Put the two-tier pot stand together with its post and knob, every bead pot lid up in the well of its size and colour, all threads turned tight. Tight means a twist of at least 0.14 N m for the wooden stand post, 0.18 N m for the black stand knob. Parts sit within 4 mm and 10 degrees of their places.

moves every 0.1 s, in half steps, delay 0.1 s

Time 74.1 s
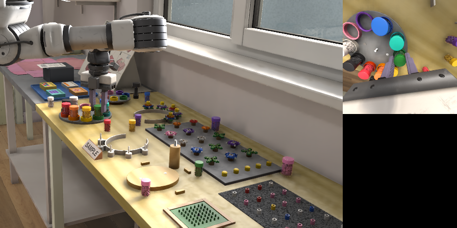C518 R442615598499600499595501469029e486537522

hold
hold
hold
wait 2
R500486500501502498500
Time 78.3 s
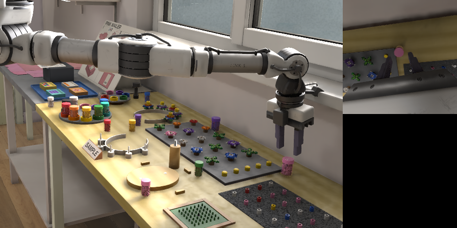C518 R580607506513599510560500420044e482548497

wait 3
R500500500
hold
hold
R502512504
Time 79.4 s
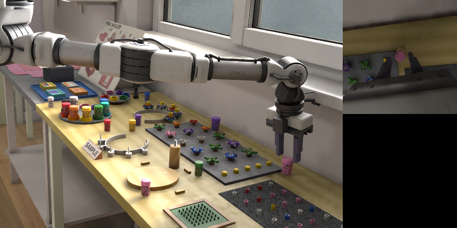C518 R581614508513599510560500420044e483552500

R503522503
hold
R500504500
hold
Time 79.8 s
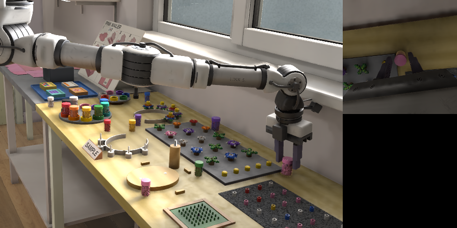C518 R581617508513599510560500420044e483553501

R500500500500500500480
R500500500
hold
hold
hold
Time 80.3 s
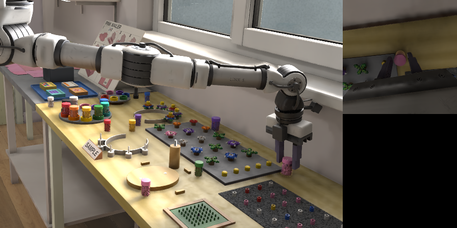C518 R581617508513599510560500420029e483553501

hold
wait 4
R498486499
R496470499e497478485
R488446498e491464467
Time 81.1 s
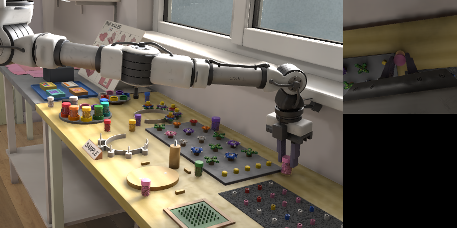C518 R581614508513599510560500420029e483551499

R479432504e483460448
R458438520
R437454539e463470419
R423468554e459468423
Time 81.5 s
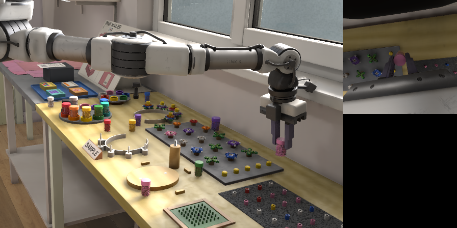C518 R573602512514599509560499420029e477544485

R413484563
R411492569
R411500572
R412500570e479484472
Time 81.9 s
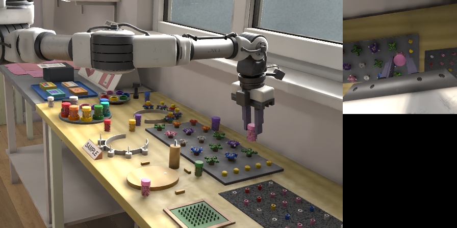C518 R554600526514599509560499420029e469541473

R412500570
R411500572
R411498572
R411498572e495486496
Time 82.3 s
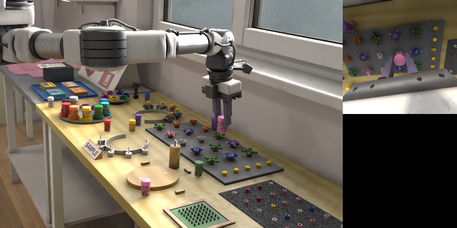C518 R533599542513599509560499420029e466538469

R412500570e500484503
R412500570e505486509
R412500570e509486515
R412498570e512488517
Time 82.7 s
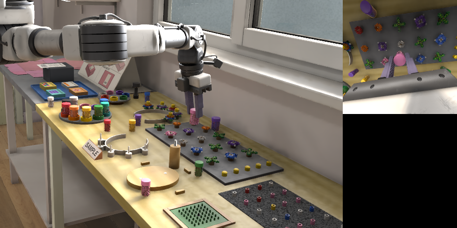C518 R516599555513599509560499420029e467534470

R412498570e517490524
R412500570e522492533
R412500570e525492539
R412498570e528488545
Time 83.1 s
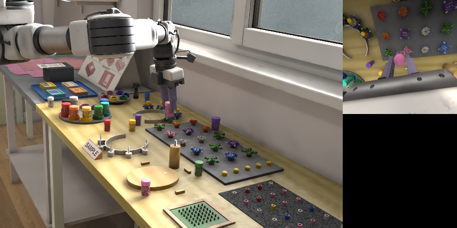C518 R498599570513599509560499420029e471532477

R412498570e530486552
R412500570e532490562
R412500570e533490570
R412500570e532490578
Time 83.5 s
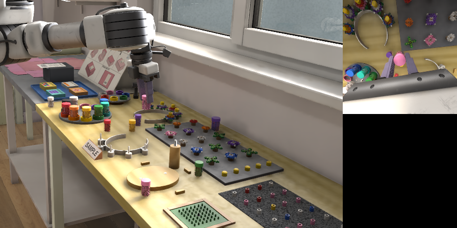C518 R479599585513599509560499420029e478530490

R411498569502500501500e529492585
R411498569e527494591
R412500570e522494603
R412500570e518494605
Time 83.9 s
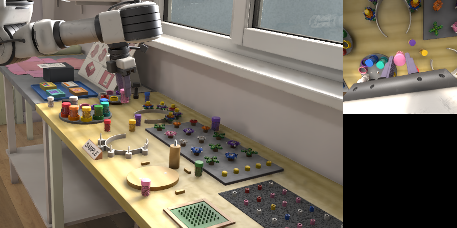C518 R460598600513599509560500420029e483528510

R413500569e509496613
R412498568e502496615
R411498569e494496619
R412504570e486500620
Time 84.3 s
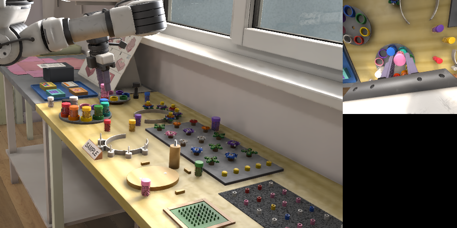C518 R439598616513599509560500420029e484527535

R415510567e481506613
R430524554502498501500e480512592
R451536538
R475538521
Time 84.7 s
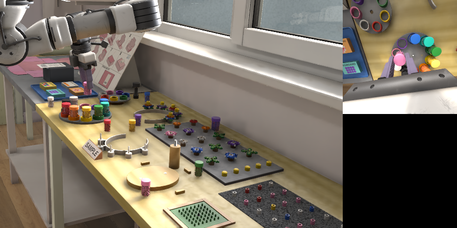C518 R427603626513599509560500420029e480529555

R491532505
R500522500
R501514498
R500508500
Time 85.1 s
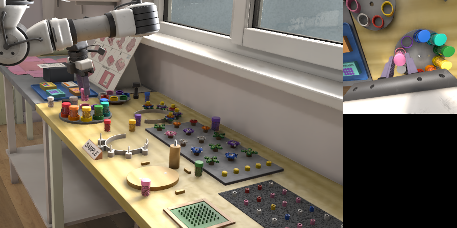C518 R426608627513599510560500420029e480532557

R500504500
R500502500
hold
hold
R502506501
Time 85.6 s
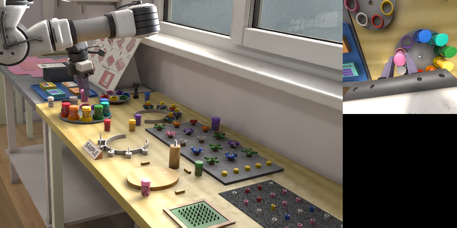C518 R426609627513599510560500420029e480532558

R502514501
R502518501
R500518500
R500516500
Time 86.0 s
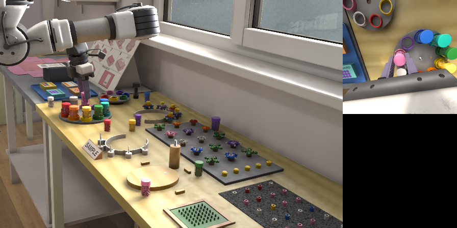C518 R426612627513599510560500420029e480535558

R500516500
R500512500
R500508500500500500510e497496503
hold
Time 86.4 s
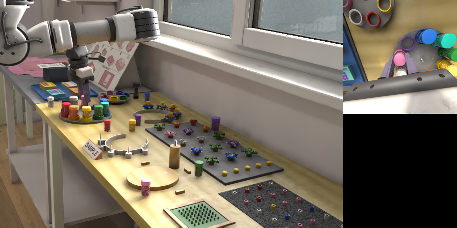C518 R426614627513599510560500420029e480535559

hold
hold
hold
hold
R500486500501500498500
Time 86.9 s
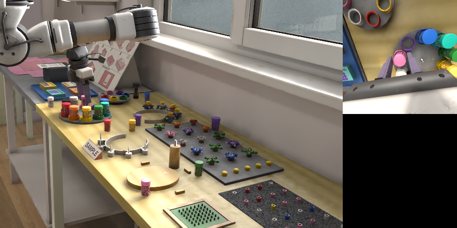C518 R426615627513599510560500420039e480535559

R500470500
R506448499501496498500
R517434495501494498505
R541436484503494497500e510460446
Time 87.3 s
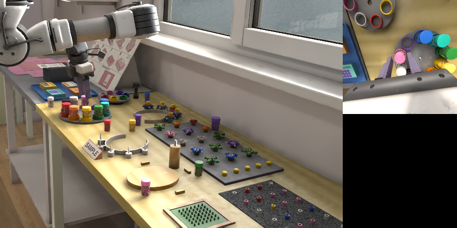C518 R427607627513598511562500421039e480530555

R568450473503494497500
R589470466503494497500
R600488462503494497500
R602500459501494496500e512500402
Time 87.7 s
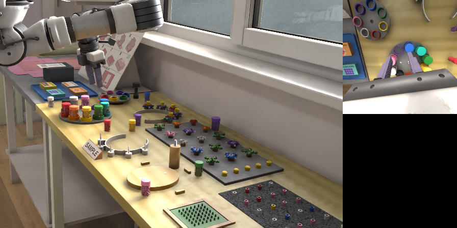C518 R442598621515598514565501424044e484527537

R602502459501494496500e506502407
R602502459503496497500e500502408
R602502459503496497500
R602502459503494497500
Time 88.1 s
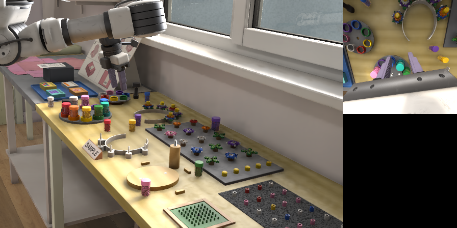C518 R464598612516597516568501427044e484528517

R602504459503494497500
R602504459503494497500e488510432
R602502459503494497500e487506440
R601500461504494495500
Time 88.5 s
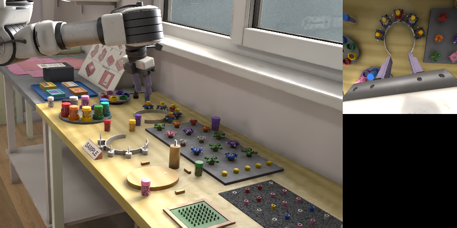C518 R485599604517597519572501430044e482531502

R602502459504494495500
R602502459503494497500
R602502459503496497500e491512472
R601502461503496497500
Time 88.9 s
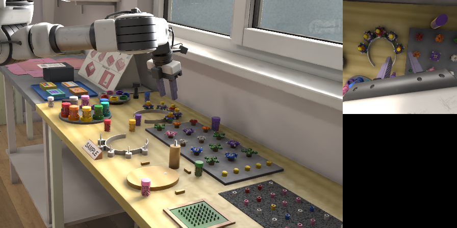C518 R510599594519596522575501433044e480535493

R601502461503494497500
R601504461503494497500
R599508464503494497500e499516494
R581514473503496497500e502514501
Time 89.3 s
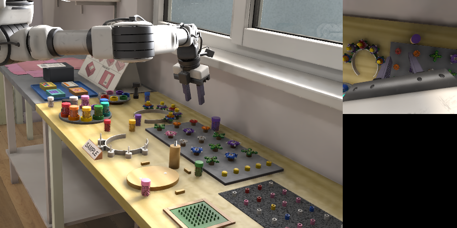C518 R529600587519595525577501436044e479539491

R562522483501496496500
R535526495
R515526504
R505520507
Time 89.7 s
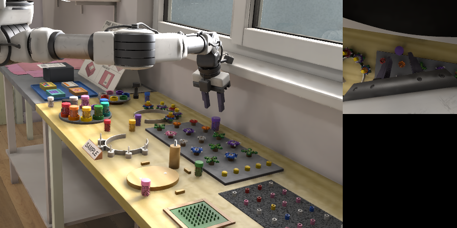C518 R540605584520595526579500438044e480543493

R503512505
R502506501
hold
R500502500
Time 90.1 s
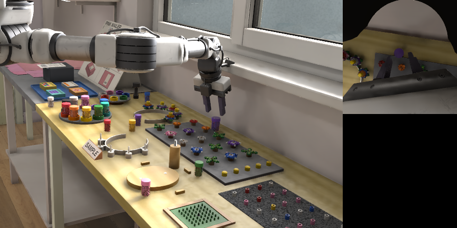C518 R540607585520594526579500438044e481544493

hold
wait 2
R502510504
R504522511
R506534515
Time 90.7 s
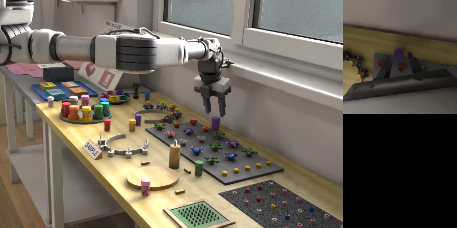C518 R541610586520594526579500438044e481545494

R509540515
R507534511e506514515
R505522507
R503510503
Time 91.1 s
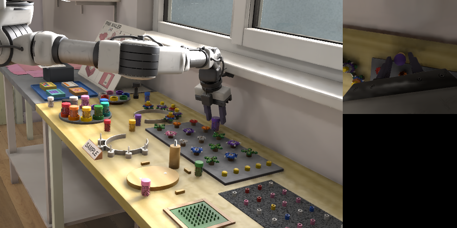C518 R542616588520594526579500438044e482549498

hold
hold
R499500502502500501480
hold
hold
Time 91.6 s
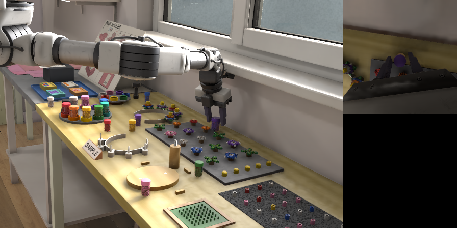C518 R542617588520594526579501438044e482549498

hold
hold
hold
hold
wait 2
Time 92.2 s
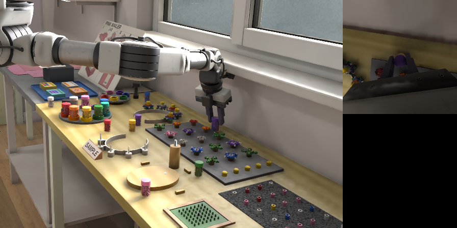C518 R542617588520594526579501438029e482549498

hold
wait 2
R497488495500496500500e501484493
R492472491500488500500e496478486
R482448491500478500500
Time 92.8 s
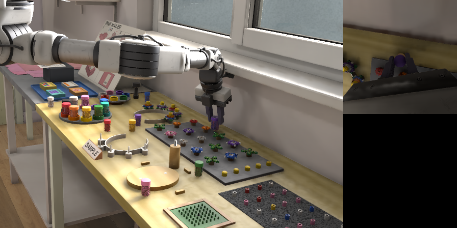C518 R541614587519594527581501441029e482547496

R468436492500468500500
R442436502500462500500
R417448517500460500500e489474476
R401468533500460500500
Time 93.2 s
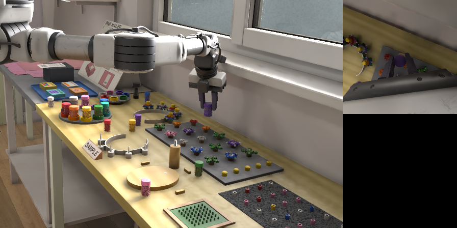C518 R530602588512594532593500464029e480542491

R395482541499460502500
R392494544500460503500
R394494545502462501500e504498508
R394496545500462500500e508498519
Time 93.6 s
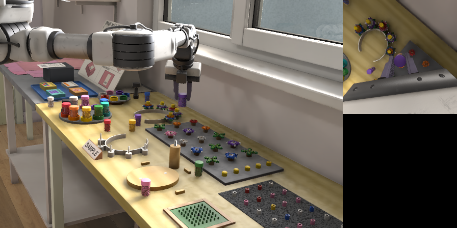C518 R508599597502594534600501492029e480542491

R392496544500460500500e510500526
R391496546500460503500e512502533
R395494544500462503500e512496536
R395494544500462500500
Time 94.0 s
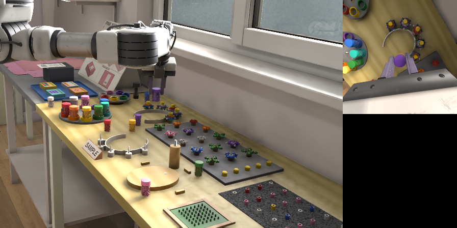C518 R482598608491594533597501524029e482541497

R394494545500460500500
R392494544502460501500
R394496543502462501500e512498564
R394496543500462500500
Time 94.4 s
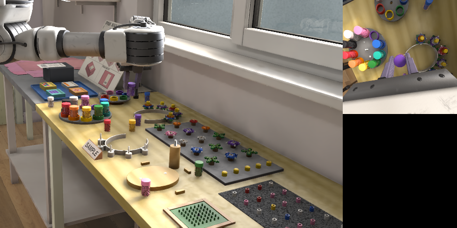C518 R462597616483594530588501548029e485541509

R395498544499462502500
R398508541500460503500
R406522537502462501500e503512579
R432540527500468500500
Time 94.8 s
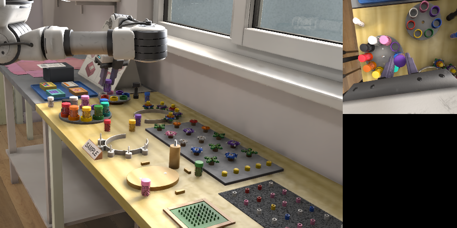C518 R441598624475594524571501571029e487543526

R460550514500476500500
R482546506502486501500
R494534501
R498522499
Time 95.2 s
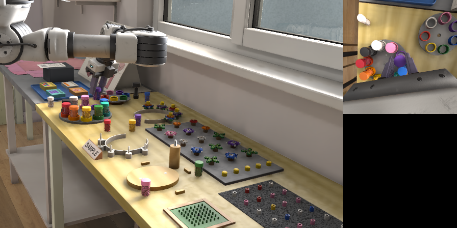C518 R435608626472594521562501579029e487549531

R501512498
R502506501
R502504501
R500502500
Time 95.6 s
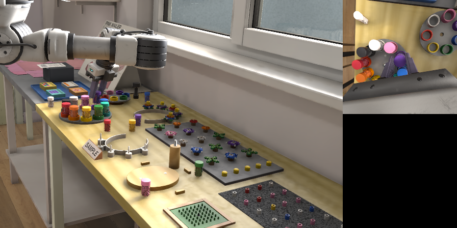C518 R435609626472594521562501578029e487550531

hold
hold
R499506502
R496512502
R496516502
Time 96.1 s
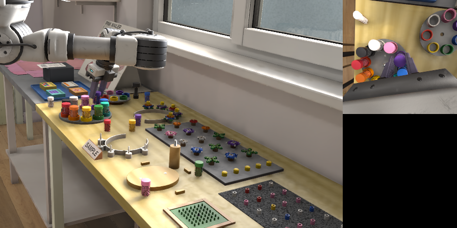C518 R435610627472594521562501578029e487550532

R497516500e499500504
R500516500
R498516499
R500512500
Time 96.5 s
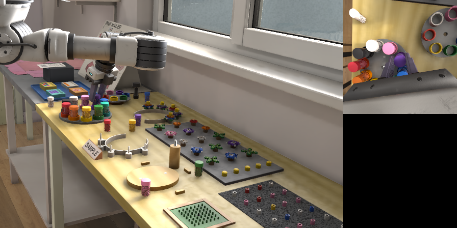C518 R435614627472594521562501578029e487551532

R500506500500500500510
hold
hold
hold
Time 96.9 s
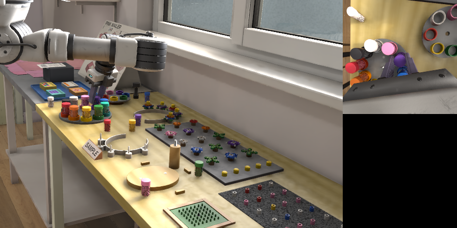C518 R434614627472594521562501578029e486551532

hold
hold
hold
hold
R500488500498500499500
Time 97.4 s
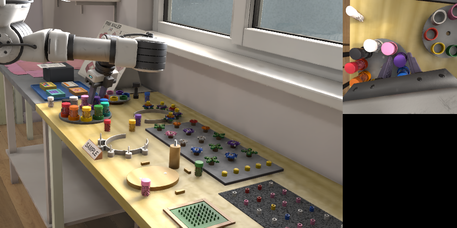C518 R434615627472594521562501578039e486552532

R501472498
R506454492497500497500
R514444480495500496503
R529446454495500493500e501456457
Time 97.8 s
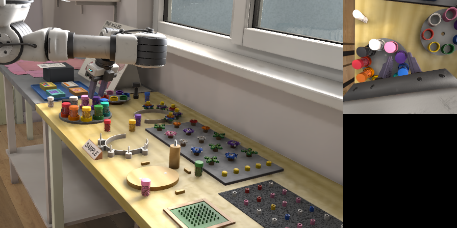C518 R437605624475595518562501578039e487547531

R544458430495500493500e499464428
R556474414495500493500e495474408
R559486408494500495500e490484402
R559494408494500495500e484486399
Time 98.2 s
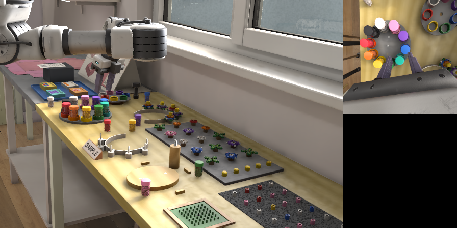C518 R447600608479596516562501578042e486541513

R557494407494498495500e478490400
R558496406495498493500e471494402
R560494407495500493500e466490403
R559496408494500495500e462492410
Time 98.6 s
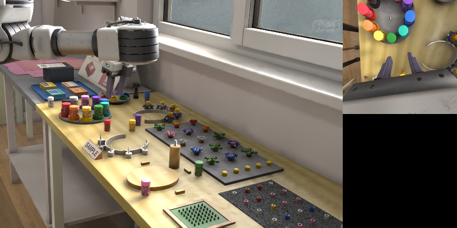C518 R461599586483598512562501579042e480539491

R559494408494500495500e457490414
R560494407494500495500e453490418
R558494406495500493500e449494423
R560494407495500493500e449494430
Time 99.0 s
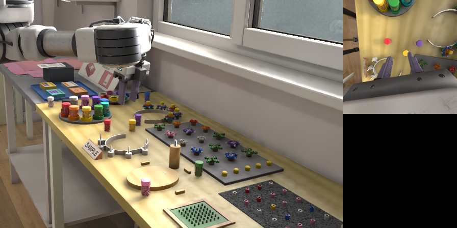C518 R472597568487599509562501579042e470537473

R559494408495500493500e448494437
R559494408494500495500e448490443
R557494407494500495500e449494449
R558494406494500495500e453496457
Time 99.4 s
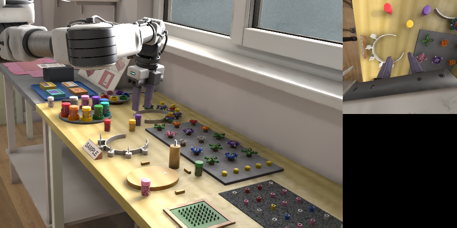C518 R484596549490599506562501579042e458536461

R560494407495500493500e453496459
R560494407495500493500e455494464
R559494408495500493500e458494469
R559496408495500493500e466496478
